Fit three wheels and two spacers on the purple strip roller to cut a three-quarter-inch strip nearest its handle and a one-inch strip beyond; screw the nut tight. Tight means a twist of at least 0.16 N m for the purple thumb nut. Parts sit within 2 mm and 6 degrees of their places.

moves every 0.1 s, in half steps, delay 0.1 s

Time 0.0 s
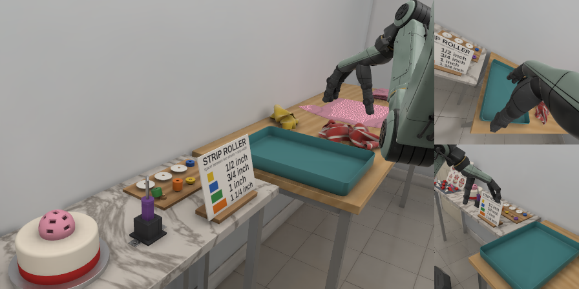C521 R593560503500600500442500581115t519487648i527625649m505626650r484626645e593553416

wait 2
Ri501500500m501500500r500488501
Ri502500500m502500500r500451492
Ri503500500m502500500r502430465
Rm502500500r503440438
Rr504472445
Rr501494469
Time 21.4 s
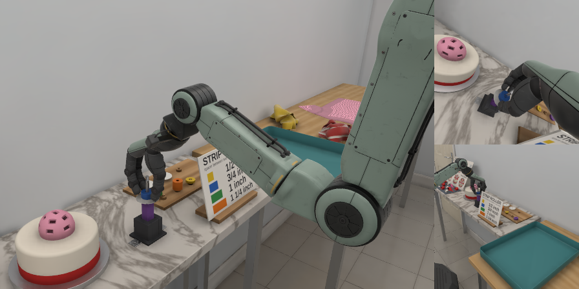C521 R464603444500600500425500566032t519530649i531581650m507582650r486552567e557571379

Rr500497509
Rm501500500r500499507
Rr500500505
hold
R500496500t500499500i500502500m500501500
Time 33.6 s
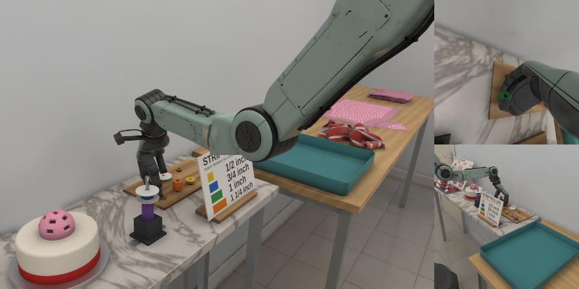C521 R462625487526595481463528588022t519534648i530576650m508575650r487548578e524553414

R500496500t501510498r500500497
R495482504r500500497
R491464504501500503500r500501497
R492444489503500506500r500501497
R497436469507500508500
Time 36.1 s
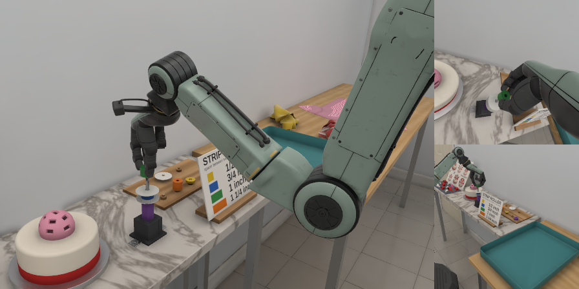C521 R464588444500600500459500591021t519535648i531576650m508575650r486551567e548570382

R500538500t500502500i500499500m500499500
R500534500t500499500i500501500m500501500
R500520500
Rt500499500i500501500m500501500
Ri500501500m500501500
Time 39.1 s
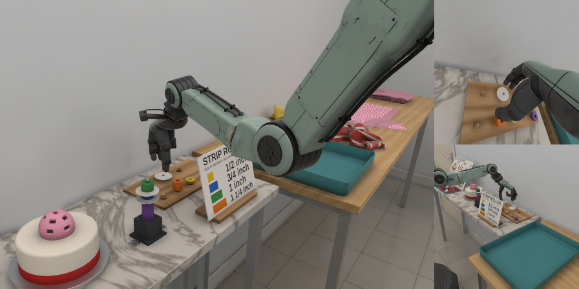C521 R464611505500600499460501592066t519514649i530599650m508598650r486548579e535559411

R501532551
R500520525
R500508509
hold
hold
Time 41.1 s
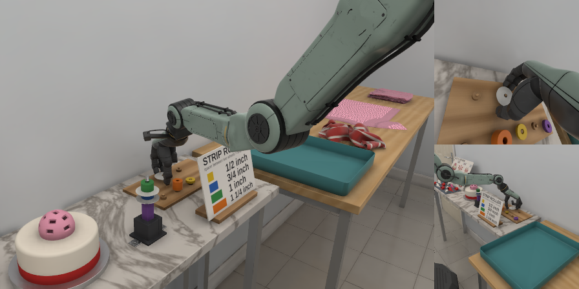C521 R464627514500600500460500592054t520519648i531592649m508592649r487548576e530552421

Rt500510499i500496500m500496500r500500497
Rt500509499i500496500m500495500r500501497
R500502500r500501497
R500486500t500510499i500497500m500495499r500501497
R500464496i499496500r500501497
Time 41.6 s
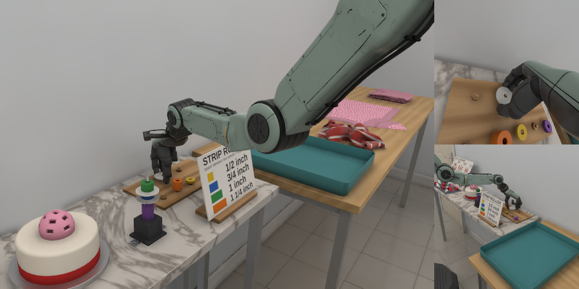C521 R464627514500600500460500592047t520523648i531590650m508590650r486549571e530552421

R501446478m500494499r500501497
R501440457r500501498
R499440436
R498444421498498499500
R499448415
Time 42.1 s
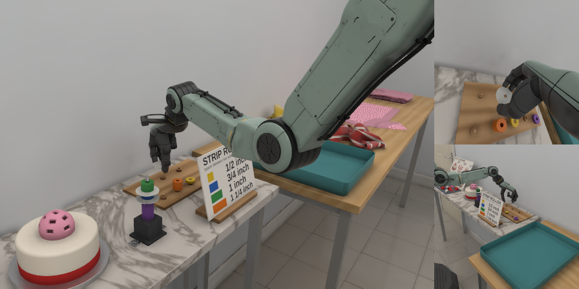C521 R464612504499600501460499592047t520523648i530589650m508589650r486551568e534558412

R499448415498498499500
R497448414
R497448414498498499500
R498450412
R499452410497498498500
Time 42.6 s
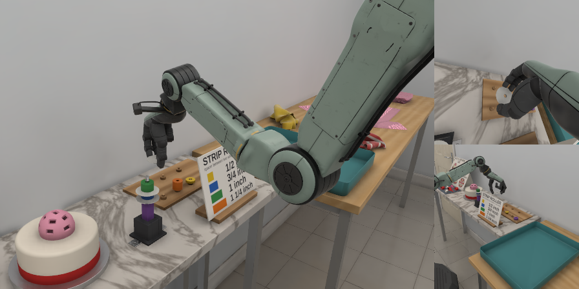C521 R464597480499600501458498591047t520523648i530589650m508589650r486551568e540565398

R499460408
R498468405498498499500
R499478403
R498486401
R497494418497498498500
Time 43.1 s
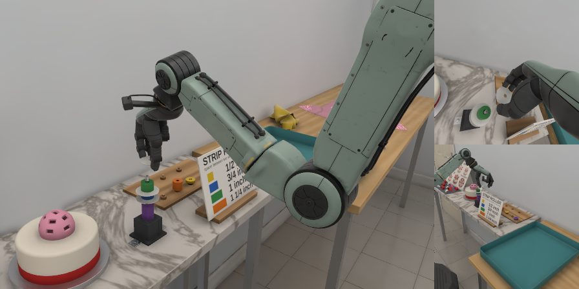C521 R464588455499600502458498591047t520523648i530589650m508589650r486551568e545569387

R500498443
R500502468
hold
hold
hold
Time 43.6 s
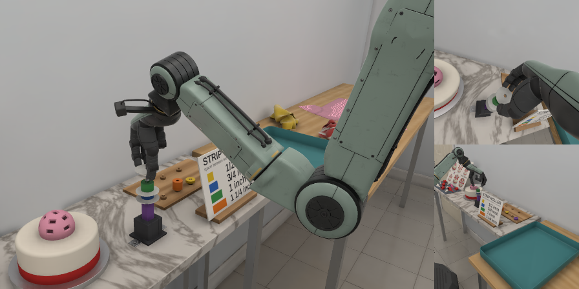C521 R464587444500600500457500590047t520523648i530589650m508589650r486551568e548570382

hold
R500510500
R501520498
R501524498
R500522500t501507499m500496499r500501500
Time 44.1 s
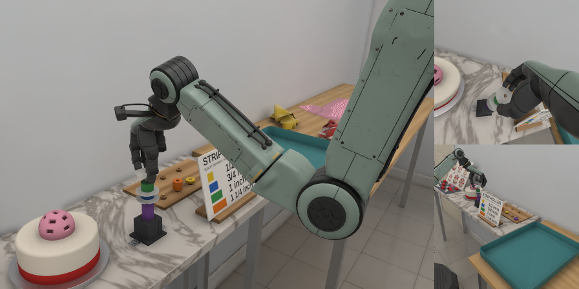C521 R464590444500600500457500590047t520523648i530589650m508589650r486551568e549570381

R500522500t500502500i500499500m500498500
R500520500t500499500i500501500m500501500r500499500
R500510500r500499500
Ri500501500m500501500
Rt500499500i500501500m500501500
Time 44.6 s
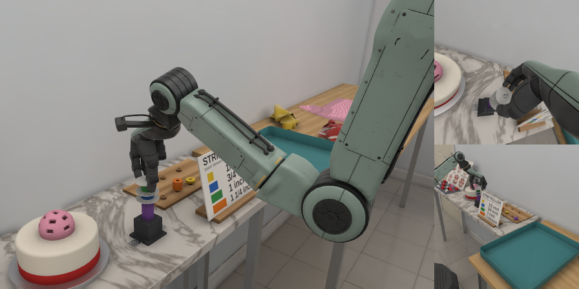C521 R464595444500600500457500590050t520522649i530590650m508591650r486550568e551570380

Rt500497500i500503500m500503500
Ri500503500m500503500
Rr500500502
Rr500499506
Rr500499506
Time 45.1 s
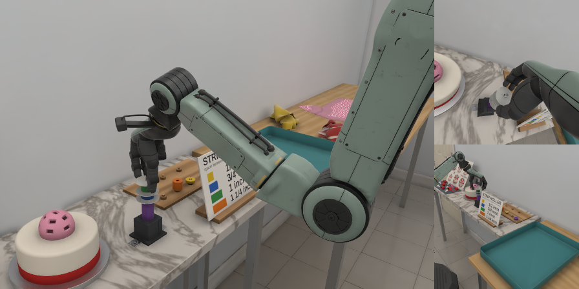C521 R464595444500600500457500590056t519519649i531593650m508594650r486550569e551570380

Rr500499507
Rr500499506
Rr500499505
hold
R502496501t500498500i500502500m500501500
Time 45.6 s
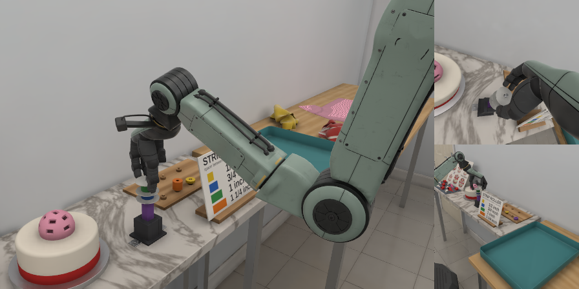C521 R464595444500600500457500590056t519519649i531594650m508594650r487548579e551570380

R503478504t500497500i500503500m500503500
R505460512500502500500
R520462543500508500500
R535478577500510500500
R544494593500512500500
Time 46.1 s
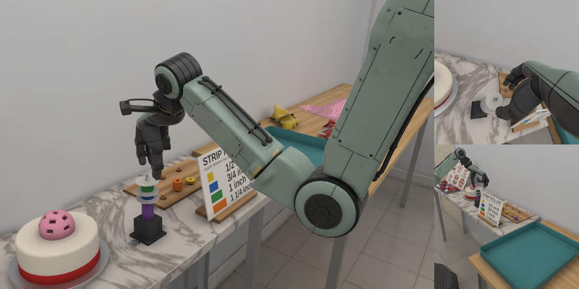C521 R467588450500600500460500592061t519516649i531596650m508597650r487548579e549570383

R545506596500512500500t500502500i500498500m500498500
R543516595500512500500t500506500i500495500m500495500
R543522595503512499500
R544532590503512499500i500495500m500495500
R544538590503512499500t500504500i500495500m500495500
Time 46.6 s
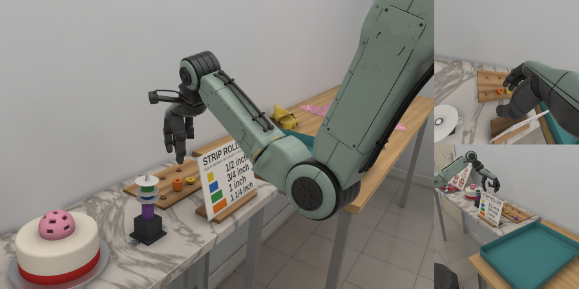C521 R479591477500600499470501596052t519521649i531592650m508592650r487548579e547568391

R542542590503512499500t500501500i500499500m500499500
R540544589502512501500t500505499i500497499m500497499r500500499
R540544589502514501500t500501500i500499500m501499500r500500501
R543544588503514499500t500501500i500498500m500498500r500501500
R543544588503512499500t500504500i500497500m500497500r500500498
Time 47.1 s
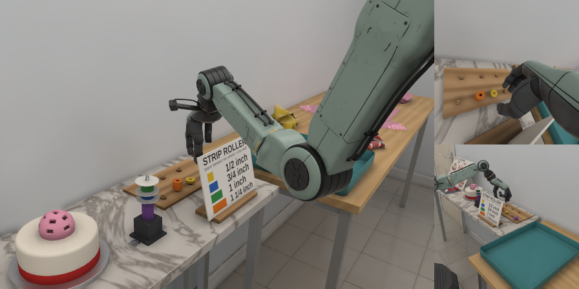C521 R491603501500600499482501598044t520525648i531588650m508588650r487548579e546565402

R540544589503512499500t500500501i501500500m500499500r500500501
R538544588503512499500t500499500i500501500m500501500r500500501
R537542582503512499500
R530532565m500501500
R520522543503504502500
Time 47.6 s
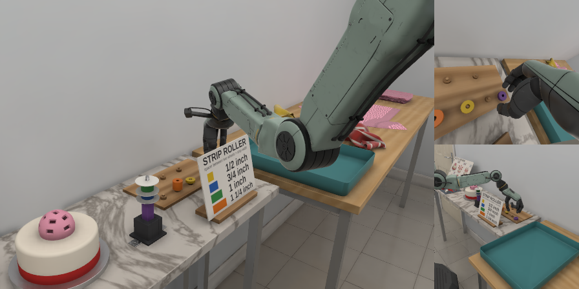C521 R501615525500600499493501600044t519525648i531587650m508588650r487549580e545559417

R509510521
R503504504503500499500
hold
R498500499
hold
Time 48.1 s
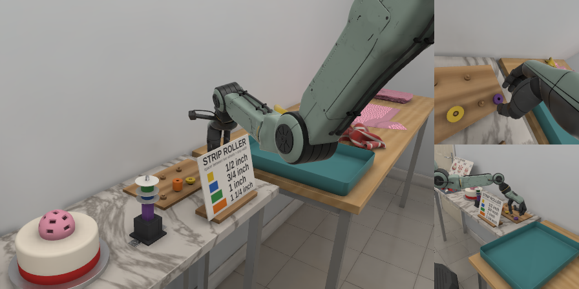C521 R503617529500600500493500600044t519524648i531588650m508588650r487549580e545557420

hold
hold
R500514500
R499526502
R499532502
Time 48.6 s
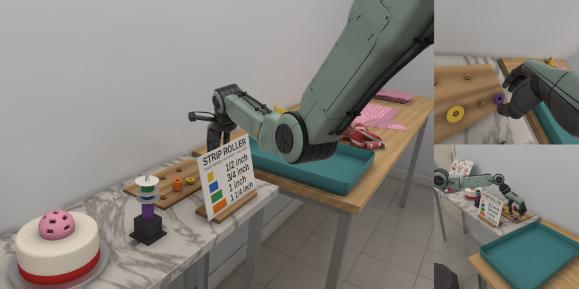C521 R503619529500600500493500600044t519524648i531588650m508588650r487549580e545557421

R499532502t500501500i500499500m500498500
R500528500t500505500i500495500m500495500
R500522500t500508500i500492500m500492500
R500514500t500511500i500489500m500490500
Rt500510500i500490500m500490500
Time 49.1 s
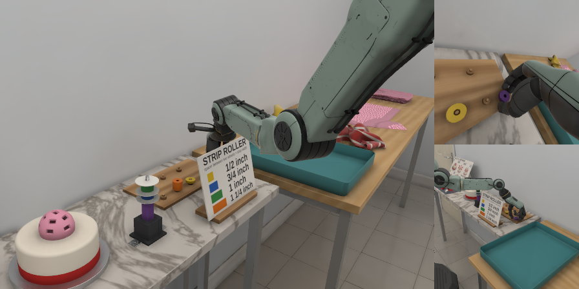C521 R503626529500600500493500600032t520530648i531581650m508582650r487549580e544556422

Rt500505500i500495500m500495500
Rt500501499i500500499m500500499
Rt501505498i499499499m500499498r500500498
Rt501509498i499496499m500497498r500500496
Rt501509498m500496499
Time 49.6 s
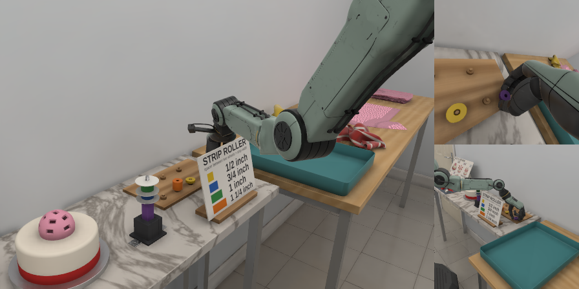C521 R503627530500600500493500600025t520534648i531577650m508578649r487549579e544556422

Rt501509498i500494499m500495499r500500496
R500496500m500494499r500500497
R499480497500498500500t500509498r500500497
R498460495500494500500r500501497
R492450482500482500500
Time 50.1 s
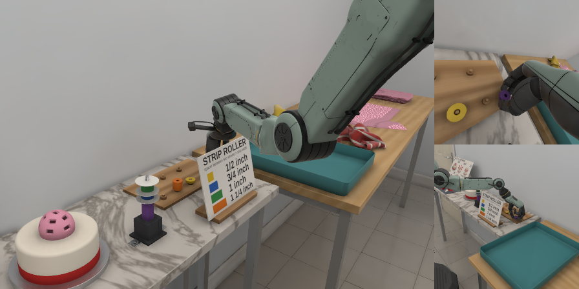C521 R503624529500600500492500600024t520534648i531576650m508577650r487549573e544557421

R483448465500470500500r500501497
R477458451500466500500
R475464443499466502500t501510498r500501497
R472470439497464501500
R469470440498464499500
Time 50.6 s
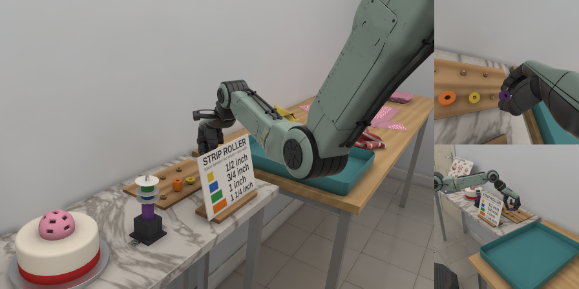C521 R498611517500600501465499594024t520534648i531576650m508577650r486551569e548562413

R469470440497464501500r500501499
R470470438497464501500
R472470439497464501500
R472470439497464501500
R472470439497464501500
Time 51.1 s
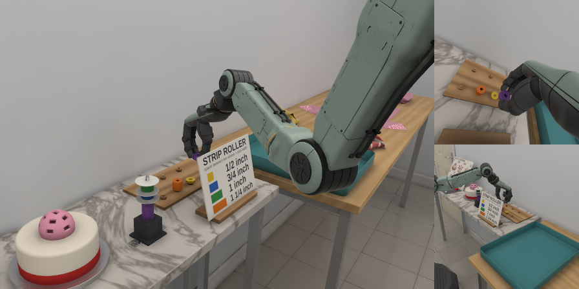C521 R490603501500600501436499576023t520534649i531576650m508577650r486552568e550565405

R469470440498464499500
R469470440498464499500
R470470438497464501500
R470470438497464501500
R470472438497464501500
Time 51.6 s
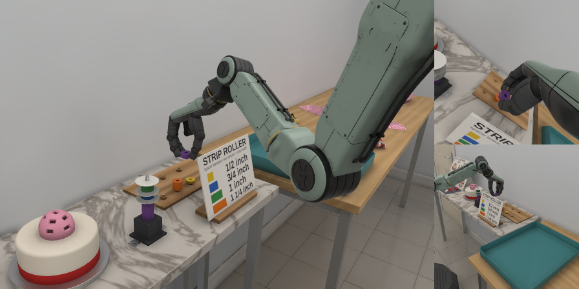C521 R482594484500600501414499551023t520534649i531576650m508577650r486552568e550566402

R470476438497464501500
R470480435497464501500
R468482434498464499500
R468486434498466499500
R468490434497466501500
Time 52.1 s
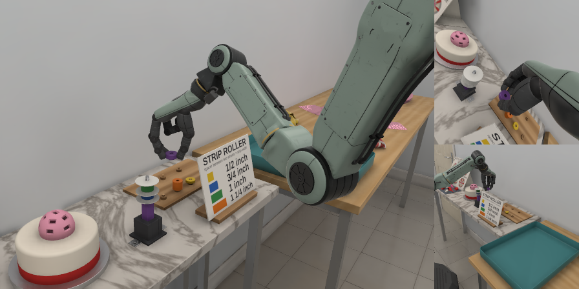C521 R474588466500600501402500519023t520534649i531576650m508577650r486552568e548566400

R469494432497464501500
R469496432498464499500
R468500434498466499500
R472500443497472501500
R479500459497482501500
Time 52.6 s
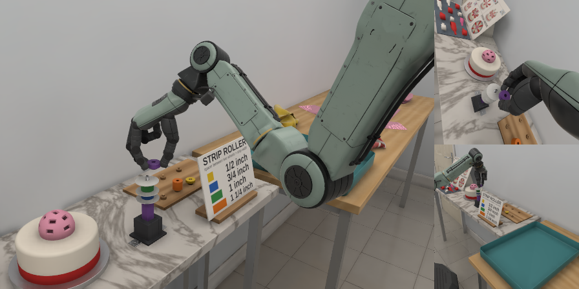C521 R466587448500600501401500487023t520534649i531576650m508577650r486552568e545566397

R489500478497492501500
hold
hold
R500500500500500500500
hold
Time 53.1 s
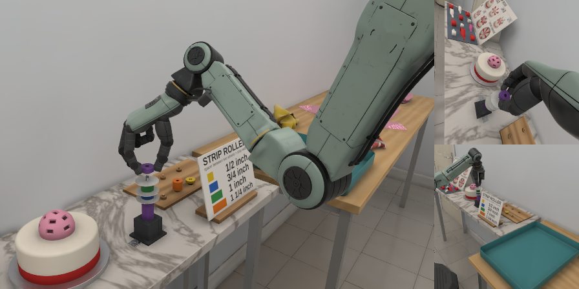C521 R464587444500600500402500481023t520534649i531576650m508577650r486552568e545566397

hold
hold
R500510500
R498518499
R498518499
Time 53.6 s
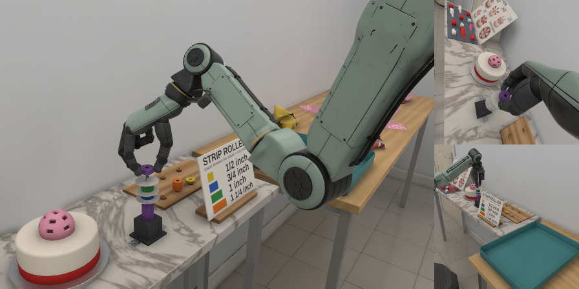C521 R464588444500600500402500481023t520534649i531576650m508577650r486552568e545567396

R500514500
R502508501
R503504499
hold
hold
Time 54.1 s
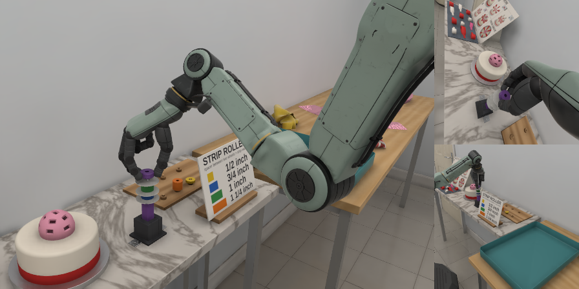C521 R464590444500600500402500481023t520534649i531576650m508577650r486552568e545567396

hold
R500504500500534500500t502510498m500495498
R500504500500568500500
R502504497500578500500
R502504497500576500500
R500504500500572500500
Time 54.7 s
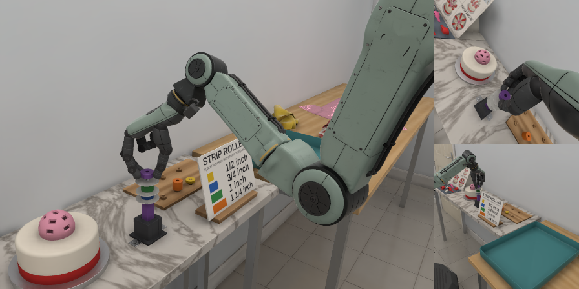C521 R464590444500600500402500521023t520534649i531576650m509576650r486552568e550569388

R498504499501568498500
R499502497501568498500
R499502497502568501500
R499502497502570501500
R498502499501572498500
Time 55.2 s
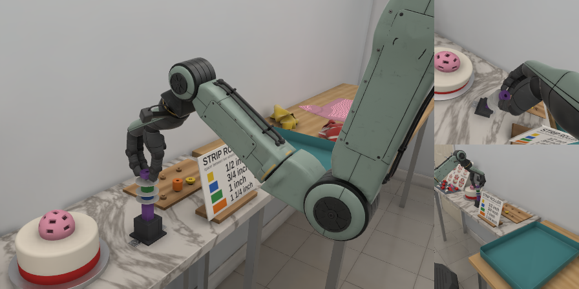C521 R464590443499600500435500576023t520534649i531576650m509576650r486552568e552570381

R498502499499574497500
R498502499500578500500t501508498i499496499m500496499
R498502499501582498500t500503500i500499500m500499500
R497502498499574497500t500499500i500501500m500501500
R498502499499512497500
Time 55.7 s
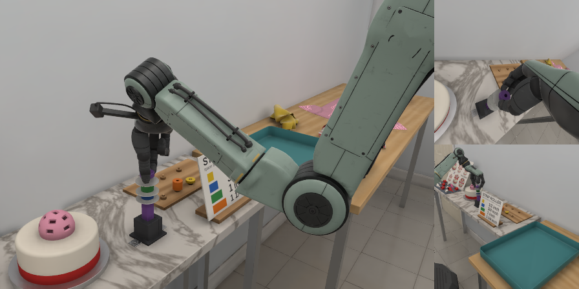C521 R464590443499600500502500600024t520534649i531576650m509577650r486552568e541568383

R500502500501448498500t501499500i500501500
R504500500500422500500t501499500i500501500m500501500
R504498500499422502500t500497500i500503500m500503500
R502498501499424502500t500493500i500508500m500508500r500499503
R500500500499426502500t499494500i499508500r500499506
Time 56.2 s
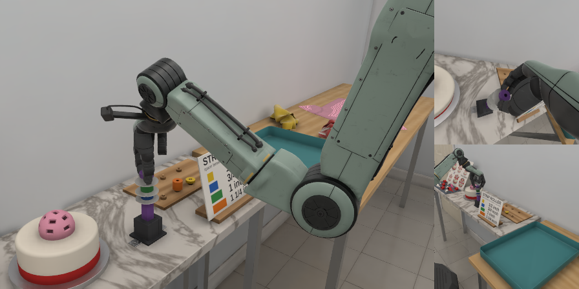C521 R464591443501600500467500595029t520531649i531579650m509579650r486552568e547570382

R500500500501428503500t500497500i499505500r500499506
R499498502501432503500r500499507
R492496507499458502500t500501500r500499505
R481496514499486502500r500498505
R474498506
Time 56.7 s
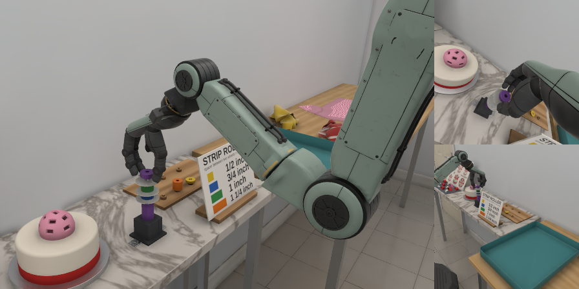C521 R463590444500600500420500560041t520526649i530586650m509586650r487550577e552570383

R473500494500500500500
R472500493t501504499
R470500501t501506499
R471500516t501508499
R478500527t500510499
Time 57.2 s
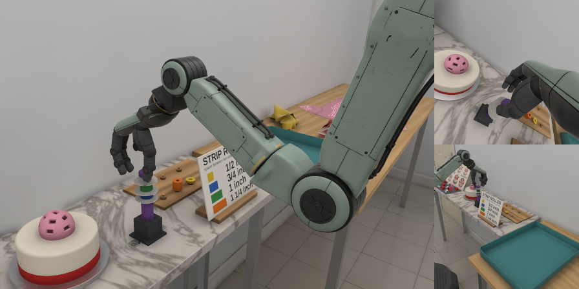C521 R457590444500600500419500559047t520520649i530586650m509586650r487548579e547569386

R491498532t498511499
R505500532t496508499
R517500530t493505499
R527500522t491500500
R532500509t495496500
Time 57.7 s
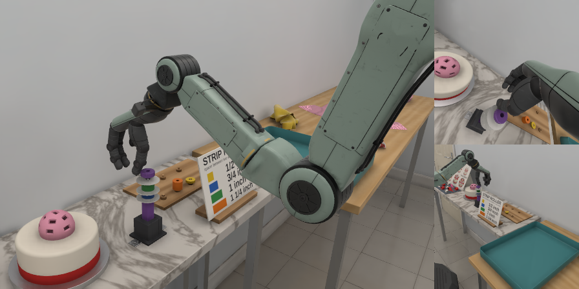C521 R454590451500600500419500559033t522534648i530586650m509586650r487548580e544568389

R530502496t498494501
R525502484t500492501
R519502474t501491501
R508500470t503490501
R497502469t504492501
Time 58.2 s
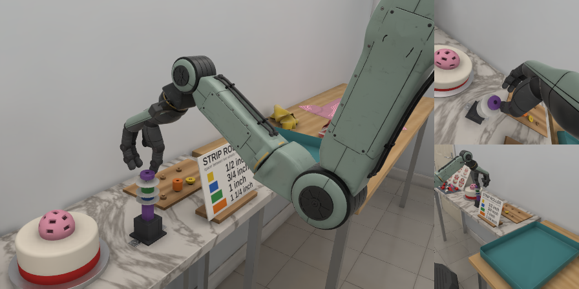C521 R462590450500600500419500559036t515531648i530586650m509586650r487548580e549569386

R482500470500500500500t507495501
R471500477t509499501
R468500492t507503501
R469500503t503505500
R475498516t501507500
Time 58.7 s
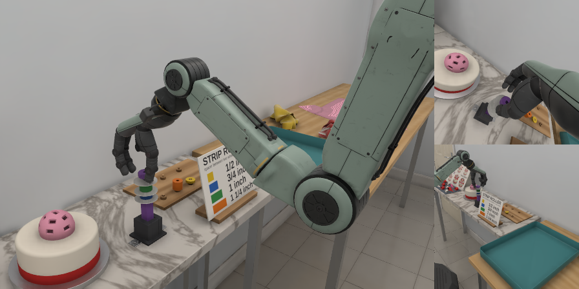C521 R458590444500600500419500559047t521520649i530586650m509586650r487548580e548569385

R482500524t499509499
R491500532t497511499
R503500531t495507499
R517500528t493506499
R528500524t489503499
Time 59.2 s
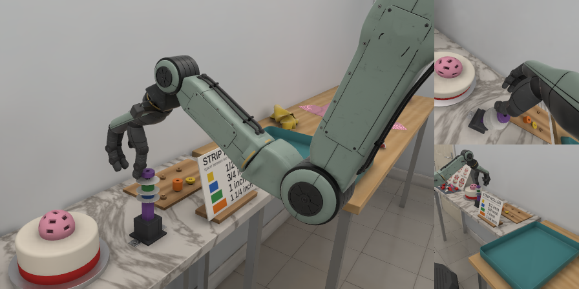C521 R453590449500600500419500559039t528528649i530586650m509586650r487548580e544568389

R534500512t489497500
R534502496t494494500
R528502483t497492501
R520504472t500489501
R508502468t502490502
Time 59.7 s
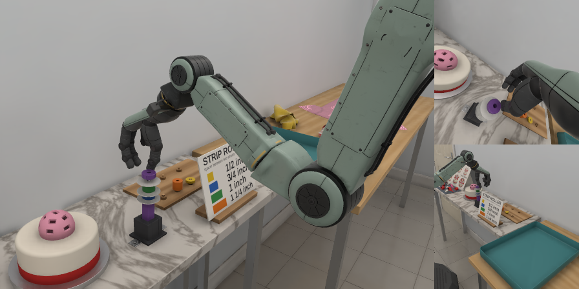C521 R461590451500600500419500559034t515534647i530586650m509586650r487548580e548569387

R499502470t504492501
R485500473t507494501
R473500478t509498501
R467500489t510503501
R469500503t505505500
